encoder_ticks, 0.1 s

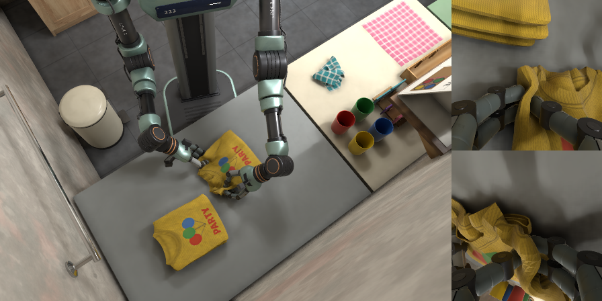R joints 4 -4 95 37 -83 162, 499 -63 25, 24 65 -72, -89 -15 -43, 0, tips 0 -8 142, 12 9 144, -12 9 144. L joints 46 -8 31 40 -77 17, 617 -6 23, -2 -69 -72, -93 -25 26, 2, tips 0 9 143, 12 -10 144, -12 -11 145. Torso joints 722. Base. Camera 875 -83 1197, -32 8 -94, 23 97 1
2098,2003,3127,2471,1100,3891,0,0,-8,142,12,9,144,-12,9,144,2570,1960,2404,2498,1170,2244,2,0,9,143,12,-10,144,-12,-11,145,722,0,0,2048

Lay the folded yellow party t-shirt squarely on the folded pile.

2078,2006,3137,2489,1140,3883,0,0,-3,141,12,4,143,-12,4,143,2565,1960,2411,2497,1169,2247,0,0,4,140,12,-7,143,-12,-6,144,722,0,0,2048
